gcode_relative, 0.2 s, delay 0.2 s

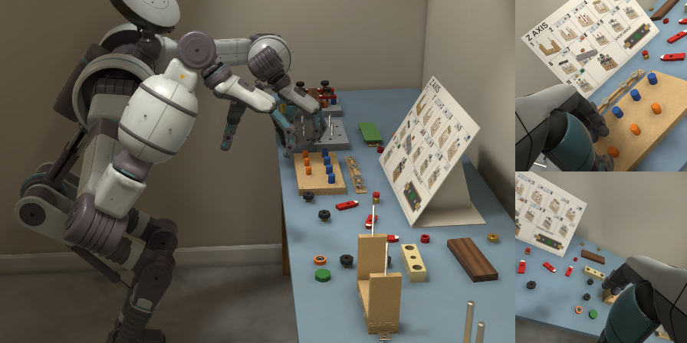R 469 -601 1086, 1 0 -100, 96 -26 1, 119, tips 21 -14 152, 30 130 154, 6 130 155. L 626 -85 884, 0 1 -100, -96 27 1, 30, tips 22 -33 153, 33 -83 155, 9 -84 154. Base. Camera 430 -2045 1696, 2 91 -42, 100 -4 -3

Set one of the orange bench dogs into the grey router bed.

T2 G91 G1 X0.4 Y-0.1 Z-2.5 A0.0 B0.0 C0.0 S30.3
